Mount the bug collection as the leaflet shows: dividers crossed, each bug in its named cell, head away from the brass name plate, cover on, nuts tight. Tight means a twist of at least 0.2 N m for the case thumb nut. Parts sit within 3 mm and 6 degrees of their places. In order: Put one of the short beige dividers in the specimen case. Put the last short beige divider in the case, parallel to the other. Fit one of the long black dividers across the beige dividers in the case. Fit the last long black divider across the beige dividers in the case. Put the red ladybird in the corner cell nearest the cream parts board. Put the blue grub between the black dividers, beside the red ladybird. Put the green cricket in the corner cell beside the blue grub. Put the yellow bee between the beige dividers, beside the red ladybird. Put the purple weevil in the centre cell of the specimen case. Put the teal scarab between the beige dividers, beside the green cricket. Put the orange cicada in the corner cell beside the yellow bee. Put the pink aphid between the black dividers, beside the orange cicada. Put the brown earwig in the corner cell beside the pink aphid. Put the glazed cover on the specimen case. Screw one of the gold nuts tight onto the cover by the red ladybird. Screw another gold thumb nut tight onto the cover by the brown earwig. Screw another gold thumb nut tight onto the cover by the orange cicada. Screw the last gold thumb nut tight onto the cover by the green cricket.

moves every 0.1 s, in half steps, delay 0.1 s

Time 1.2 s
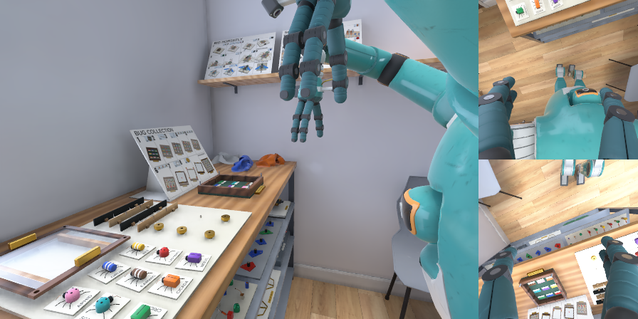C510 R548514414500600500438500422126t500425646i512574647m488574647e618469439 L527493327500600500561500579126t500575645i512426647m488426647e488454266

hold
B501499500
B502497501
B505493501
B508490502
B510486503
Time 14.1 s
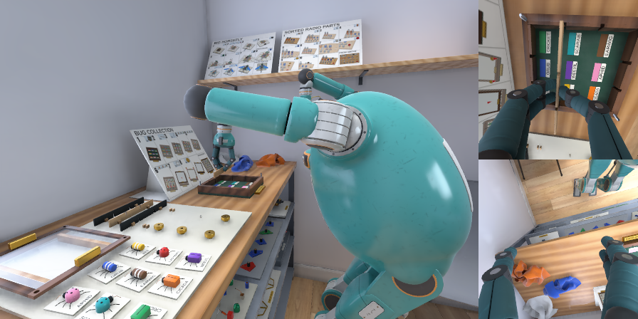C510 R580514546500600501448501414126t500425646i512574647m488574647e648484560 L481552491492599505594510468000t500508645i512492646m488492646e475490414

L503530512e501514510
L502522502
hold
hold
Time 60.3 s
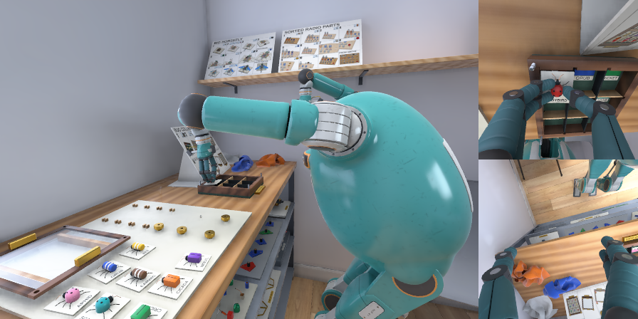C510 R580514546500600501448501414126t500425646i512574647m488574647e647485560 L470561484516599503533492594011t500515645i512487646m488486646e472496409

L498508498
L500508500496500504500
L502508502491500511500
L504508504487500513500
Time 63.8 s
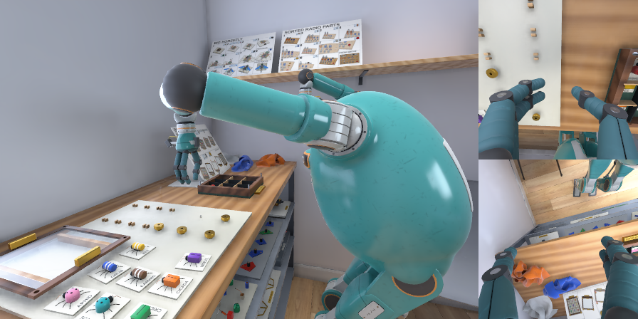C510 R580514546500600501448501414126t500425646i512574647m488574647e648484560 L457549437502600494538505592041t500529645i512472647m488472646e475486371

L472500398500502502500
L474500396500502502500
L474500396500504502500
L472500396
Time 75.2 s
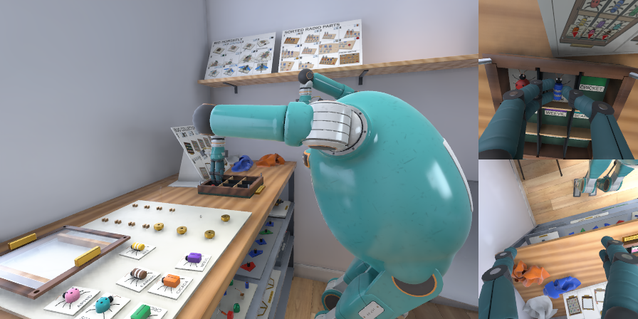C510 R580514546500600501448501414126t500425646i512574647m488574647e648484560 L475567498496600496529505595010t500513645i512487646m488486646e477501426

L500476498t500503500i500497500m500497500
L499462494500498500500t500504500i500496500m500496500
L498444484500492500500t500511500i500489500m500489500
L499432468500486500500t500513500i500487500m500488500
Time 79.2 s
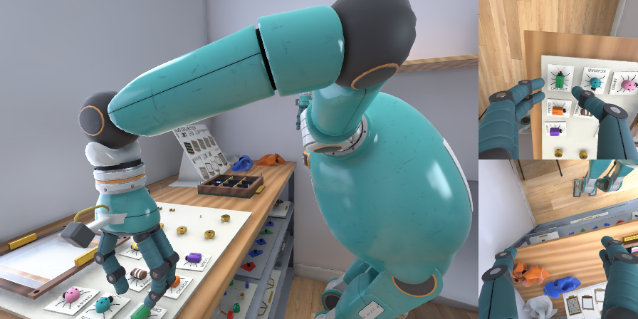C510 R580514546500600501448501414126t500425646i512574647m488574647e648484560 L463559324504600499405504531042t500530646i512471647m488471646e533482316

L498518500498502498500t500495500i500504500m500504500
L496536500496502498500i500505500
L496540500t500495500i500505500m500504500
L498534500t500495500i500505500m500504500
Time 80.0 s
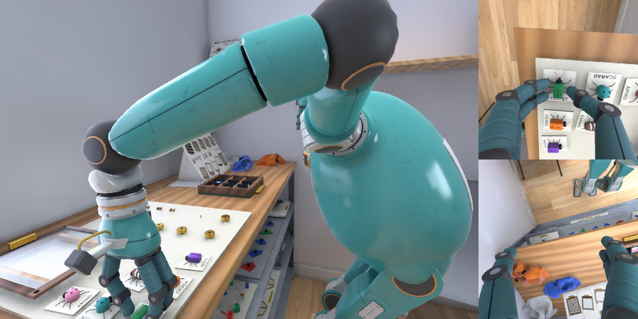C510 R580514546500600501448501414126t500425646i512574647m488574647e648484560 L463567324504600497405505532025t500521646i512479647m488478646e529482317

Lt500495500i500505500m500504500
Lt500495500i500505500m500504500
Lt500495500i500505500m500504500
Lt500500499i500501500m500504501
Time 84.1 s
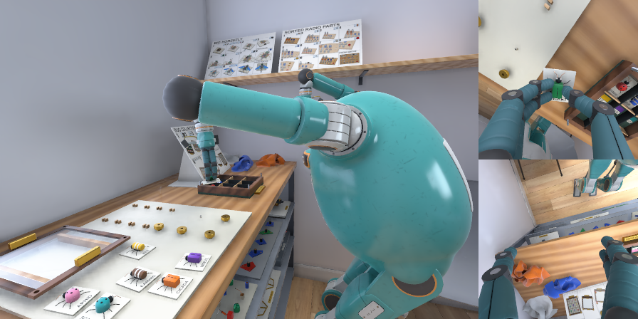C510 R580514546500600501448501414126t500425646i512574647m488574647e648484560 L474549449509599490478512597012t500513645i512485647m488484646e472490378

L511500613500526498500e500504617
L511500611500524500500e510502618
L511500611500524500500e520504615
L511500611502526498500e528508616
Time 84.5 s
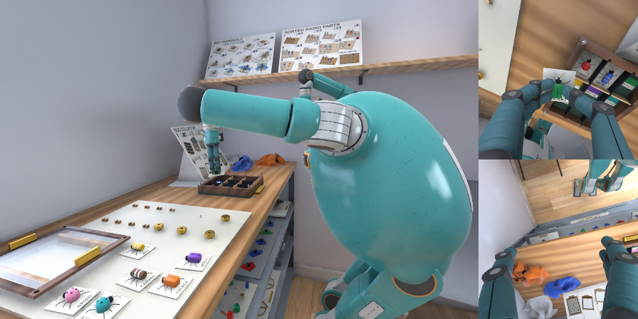C510 R580514546500600501448501414126t500425646i512574647m488574647e648484560 L476549474508599487497513599012t500513645i512485647m488484646e472491404

L509502612500526498500e540508617
L509504612500526500500
L509508610500524500500
L509526590500522500500
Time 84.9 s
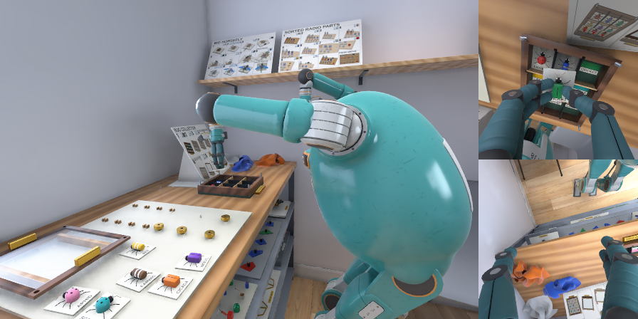C510 R580514546500600501448501414126t500425646i512574647m488574647e648484560 L478549499507599485517514598012t500513645i512485647m488484646e481493430

L505538570500518502500
L500540540500514502500
L500534518
L498520504502504500500
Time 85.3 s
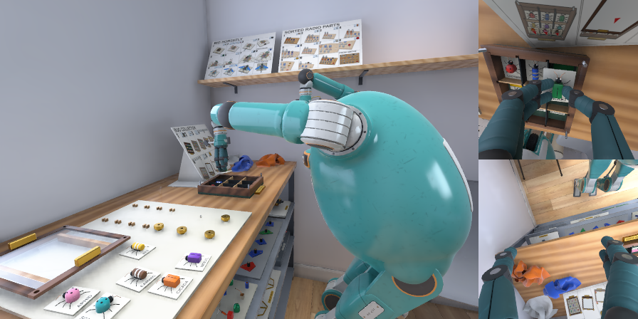C510 R580514546500600501448501414126t500425646i512574647m488574647e648484560 L480556511506598483528515595012t500513645i512485647m488484646e494499448

L500508500502502500500
hold
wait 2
L500502500
L500504500500498500500
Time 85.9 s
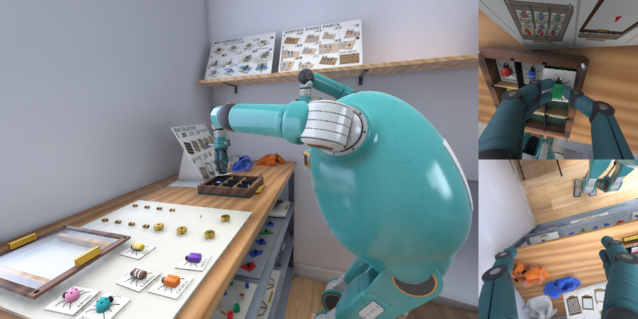C510 R580514546500600501448501414126t500425646i512574647m488574647e648484560 L480558512505599484530514594012t500513645i512485647m488484646e494500448

L500506500
L500506502
L500506502
L500506500
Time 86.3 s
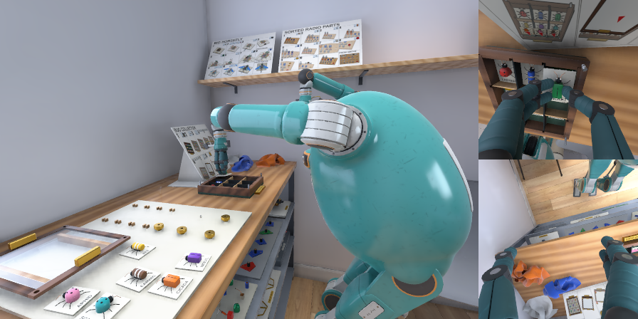C510 R580514546500600501448501414126t500425646i512574647m488574647e648484560 L480560512506599484529514595012t500513645i512485647m488484646e494501448

L498506500
L496506502
L498508504
L500508502500500502500
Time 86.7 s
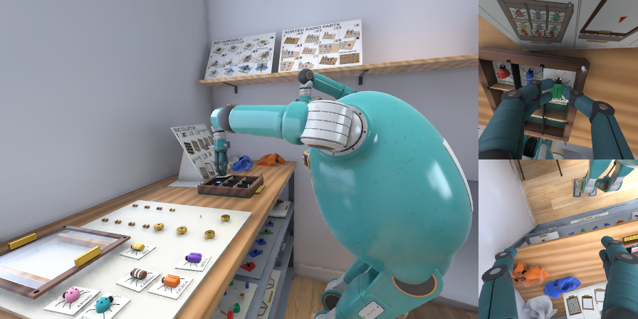C510 R580514546500600501448501414126t500425646i512574647m488574647e648484560 L479561512506599484529514595012t500513645i512485647m488484646e494501449

L500508500504500504500
L500508496511500505500
L500508496513500505500
L502508496513500505500
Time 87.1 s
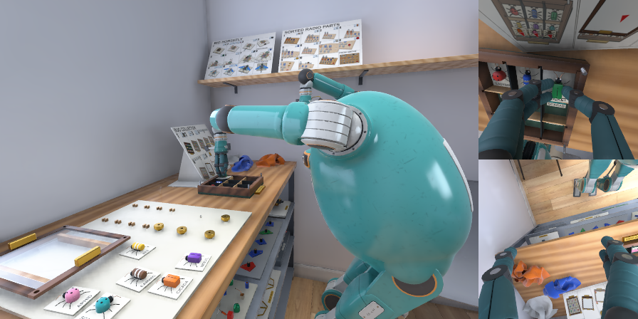C510 R580514546500600501448501414126t500425646i512574647m488574647e648484560 L479563512503599487529511595012t500513645i512485647m488484646e491502446

L502510498
L500510498
L500510500
L500510500
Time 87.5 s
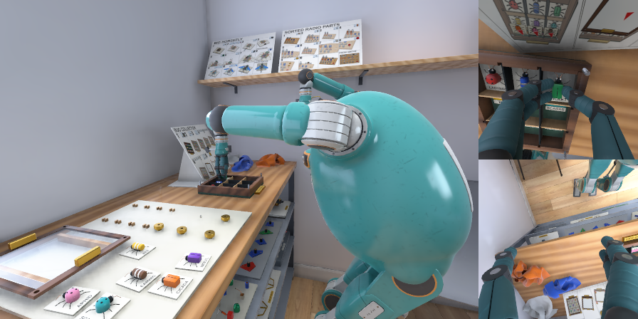C510 R580514546500600501448501414126t500425646i512574647m488574647e648484560 L480565511501600493528506596012t500513645i512485647m488484646e487502442

L500510500
L500510500
L500500500
hold
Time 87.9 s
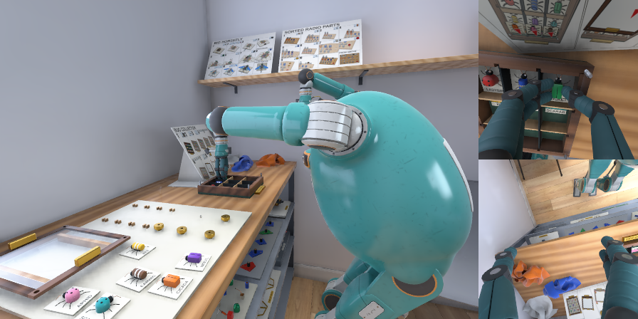C510 R580514546500600501448501414126t500425646i512574647m488574647e648484560 L479566511501600493528506596011t500513645i512485647m488484646e487503441

hold
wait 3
L500498502t500493497
Lt500497499i500504499m500503499
L500496500t500501500i500499500m500499500
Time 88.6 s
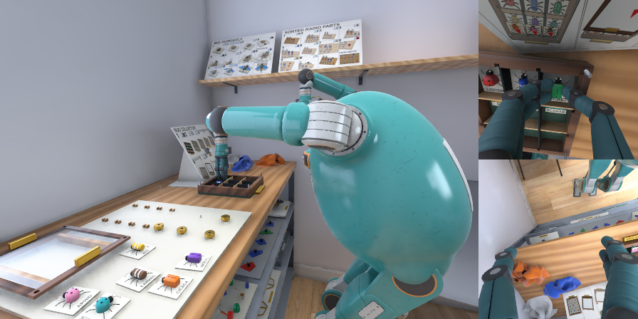C510 R580514546500600501448501414126t500425646i512574647m488574647e648484560 L479566511501600493529507596012t500513645i512485647m488484646e487503442

L500490500t500502500i500498500m500498500
L500476500t500503500i500497500m500497500
L499460494t500504500i500496500m500496500
L496444480t500511500i500491500m500490500
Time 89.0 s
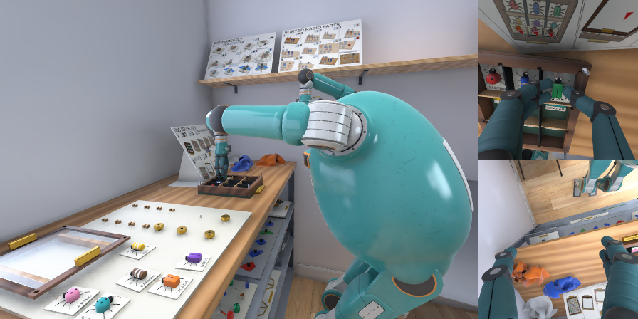C510 R580514546500600501448501414126t500425646i512574647m488574647e648484560 L479563511501600493529507596016t500516645i512483647m488482646e487501442

L490436463500502500500t500513500i500489500m500490500
L482444440i500492500m500493501
L476462418
L472482402500502500500m500499500
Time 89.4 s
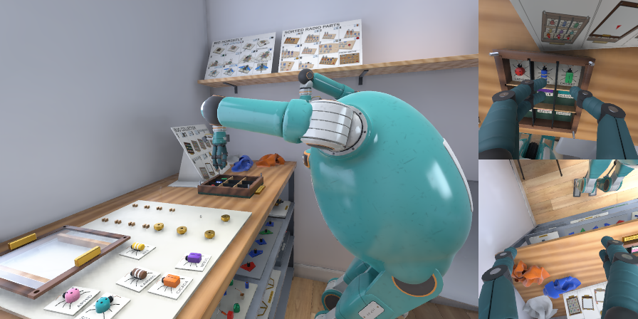C510 R580514546500600501448501414126t500425646i512574647m488574647e648484560 L477551504501600493529506595038t500528646i512473647m488472646e482494433

L471494394
L471498390500502500500
L471500392
L471502392500502498500
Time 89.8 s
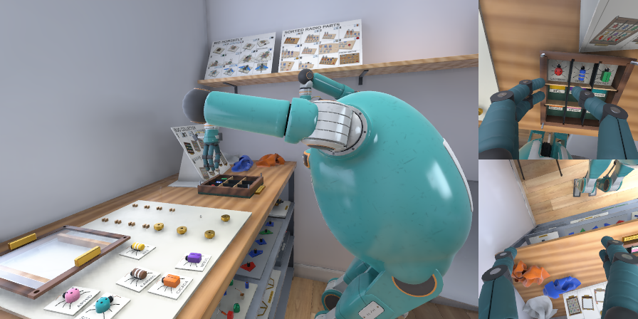C510 R580514546500600501448500414126t500425646i512574647m488574647e648484560 L471548481500600494531506595041t500530645i512472647m488471646e473492410

L469500393500502498500
L469500393500502500500e501490393
L471500392
L471500392500502500500
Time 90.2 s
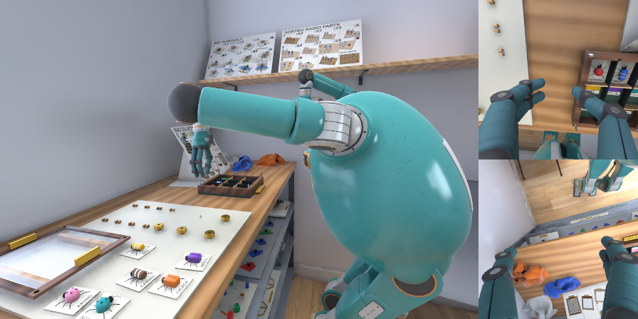C510 R580514546500600501448500414126t500425646i512574647m488574647e648484560 L466548460500600495532505595041t500530645i512472647m488471646e471491386

L469500393
L469500393500502500500
L469500395
L469500395500502500500
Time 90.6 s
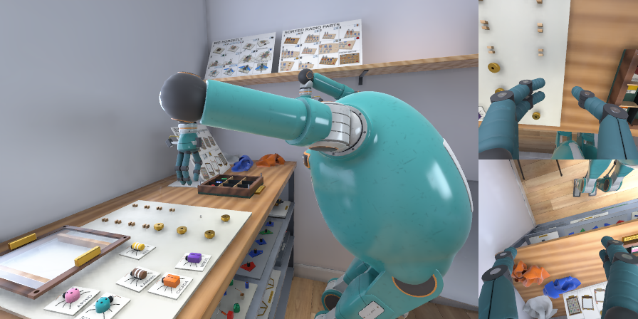C510 R580514546500600501448501414126t500425646i512574647m488574647e648484560 L458549434500600495533504594041t500530645i512472647m488471646e476490364

L469500393
L471500392500502500500
L471500392500502502500
L471500392500502502500
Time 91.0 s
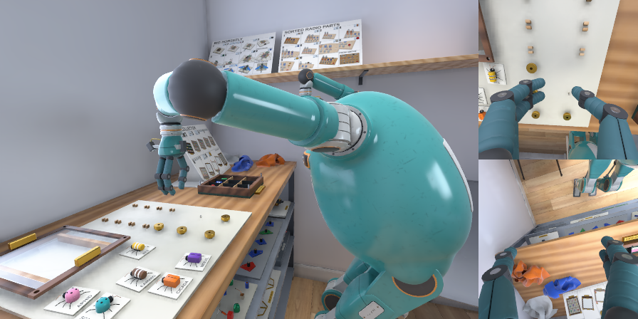C510 R580514546500600501448501414126t500425646i512574647m488574647e648484560 L452549410500600496535504594041t500530645i512472647m488471646e486489346

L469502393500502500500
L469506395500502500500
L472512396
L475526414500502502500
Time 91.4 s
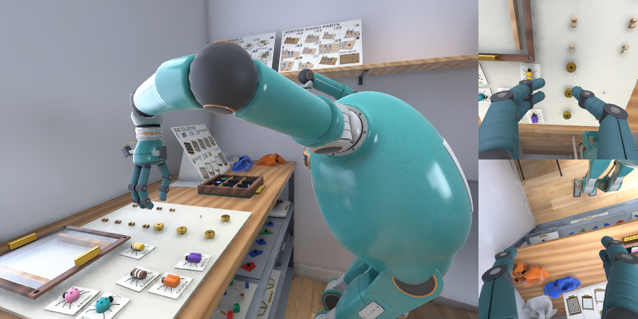C510 R580514546500600501448501414126t500425646i512574647m488574647e648484560 L445549387499600497536503593041t500530645i512472647m488471646e497487334

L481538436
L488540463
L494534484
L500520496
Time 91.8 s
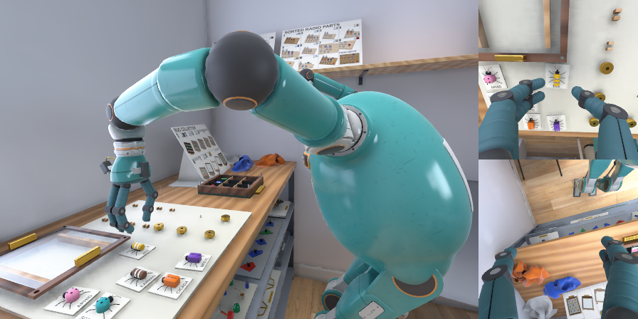C510 R580514546500600501448501414126t500425646i512574647m488574647e648484560 L442555372499600497537503593041t500530645i512472647m488471646e502486330

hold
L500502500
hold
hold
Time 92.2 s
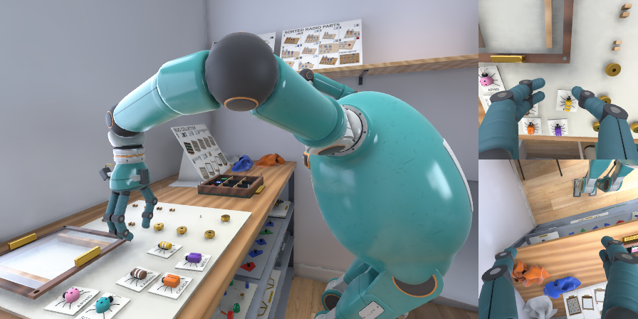C510 R580514546500600501448501414126t500425646i512574647m488574647e648484560 L441559371499600497537504593041t500530645i512472647m488471646e501486330

hold
L502482500
L506464501
L516458500500502500500
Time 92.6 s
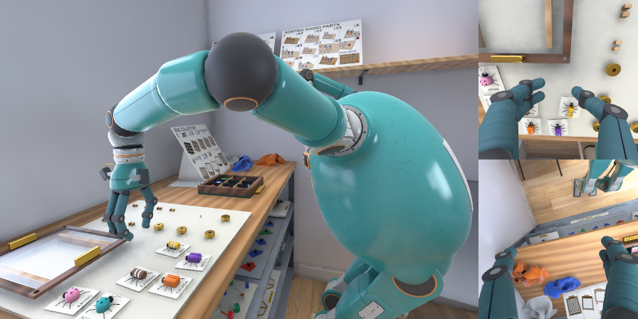C510 R580514546500600501448501414126t500425646i512574647m488574647e648484560 L441558371499600497537504593041t500530645i512472647m488471646e502486330

L528462501500504500500
L542472502
L555484503500502498500
L556500500500504498500e534496479
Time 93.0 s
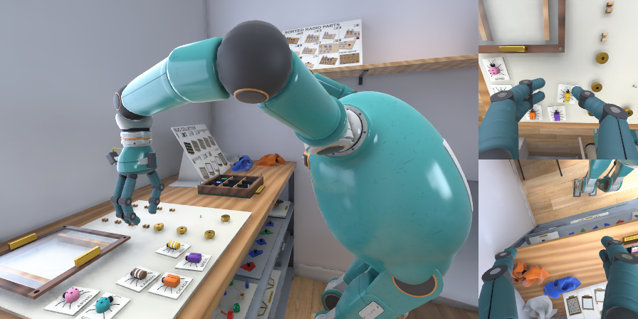C510 R580514546500600501448501414126t500425646i512574647m488574647e648484560 L446550372498600497539504592041t500530645i512472647m488471646e506484327

L552512501
L542526502500502500500
L532540501498502498500
L516540500
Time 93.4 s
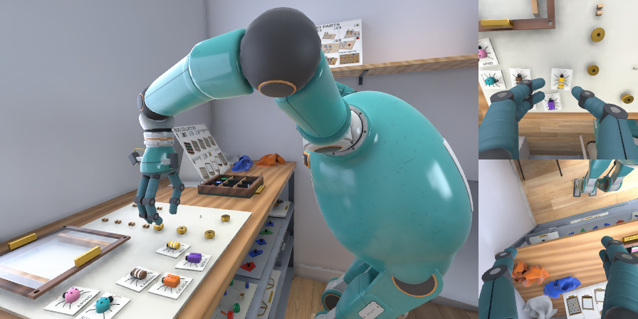C510 R580514546500600501448501414126t500425646i512574647m488574647e648484560 L458552372498600496541504591041t500530645i512472647m488471646e513482323

L506532499500502500500
L502518500
L500506500
hold
